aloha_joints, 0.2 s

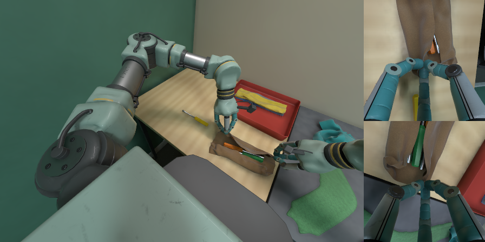R joints 106 44 -110 125 -112 62 -116, 448 -107 60, 19 35 -91, 98 -1 20, 0, tips 0 -8 148, 6 4 147, -5 5 148. L joints 99 40 -102 110 -89 77 -108, 430 96 61, -17 -36 -92, -83 -45 33, 0, tips 0 6 146, 9 -5 145, -4 -3 146. Torso joints 252. Base. Camera 85 49 483, 49 41 -77, 64 -77 0
[1.730, 0.694, -1.786, 1.914, -1.559, 1.352, -1.880, 0.00, 0.000, 0.006, 0.146, 0.009, -0.005, 0.145, -0.004, -0.003, 0.146, 1.848, 0.764, -1.928, 2.184, -1.952, 1.091, -2.016, 0.00, 0.000, -0.008, 0.148, 0.006, 0.004, 0.147, -0.005, 0.005, 0.148, 0.252, 0.000, 0.000, 0.000]

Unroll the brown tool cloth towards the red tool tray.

[1.748, 0.687, -1.787, 1.896, -1.576, 1.359, -1.899, 0.02, 0.000, -0.006, 0.139, -0.006, 0.004, 0.136, 0.013, 0.007, 0.134, 1.864, 0.744, -1.926, 2.139, -1.911, 1.115, -2.056, 0.07, 0.000, 0.009, 0.139, -0.013, -0.007, 0.135, 0.013, -0.008, 0.134, 0.252, 0.000, 0.000, 0.000]
